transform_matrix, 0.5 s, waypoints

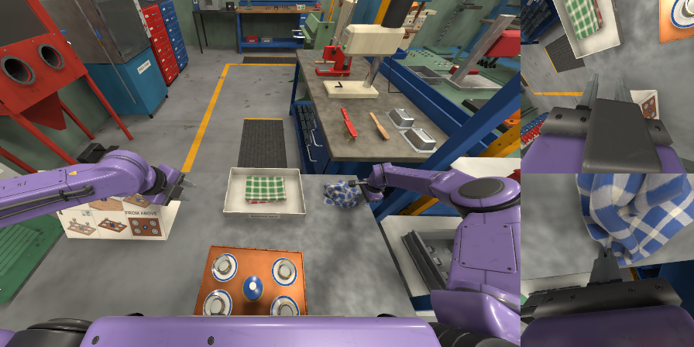R 553 -475 831, 2 -5 -100, 100 3 2, 3. L 433 226 1093, 40 -24 -88, -75 46 -47, 33. Base. Head 0 50. Camera 128 -1 1542, 64 0 -77, 0 -100 0
right matrix: -0.027 0.999 0.019 0.553 0.998 0.028 -0.049 -0.475 -0.049 0.017 -0.999 0.831; gripper: 0.003
left matrix: -0.519 -0.755 0.400 0.433 -0.855 0.458 -0.244 0.226 0.001 -0.469 -0.883 1.093; gripper: 0.033
base: 0.000 0.000 0.000
head: 0.002 0.872

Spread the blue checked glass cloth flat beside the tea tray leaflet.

right matrix: -0.013 0.993 0.120 0.574 0.997 0.022 -0.072 -0.423 -0.074 0.118 -0.990 0.928; gripper: 0.005
left matrix: -0.519 -0.755 0.401 0.433 -0.855 0.458 -0.245 0.227 0.001 -0.470 -0.883 1.093
